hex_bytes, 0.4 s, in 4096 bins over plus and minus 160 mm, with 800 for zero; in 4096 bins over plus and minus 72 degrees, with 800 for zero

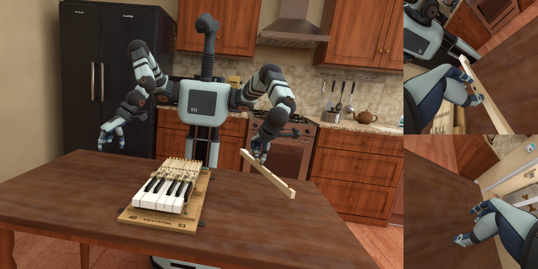R -310 282 867, 1 100 0, -80 1 -60, 43, tips 12 1 105, 13 77 105, 6 36 62, -8 34 56. L 242 275 866, 0 100 0, 22 0 -98, 19, tips 12 -16 104, 12 -59 105, 6 -36 58, -8 -30 54. Base. Camera 410, 2 23 97, 100 -10 0

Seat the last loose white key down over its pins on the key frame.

8098008028008008007808008008008008008008008008008008008005528497EB7F880A413F30800800800800800800800800800800800800800800800
